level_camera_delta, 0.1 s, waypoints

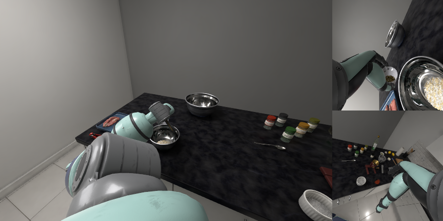R 376 31 60, 0 100 0, 94 0 35, 96, tips 15 -12 123, 21 106 124, 4 106 125, -13 107 122. L -18 390 582, -32 81 48, -58 24 -78, 46, tips 15 -15 124, 21 -76 125, 4 -76 125, -12 -70 121. Camera 531, -1 50 86, 100 1 0

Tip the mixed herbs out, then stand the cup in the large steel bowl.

R500500500 L487504496507498516486t500489499i500506499m500505499r500500500
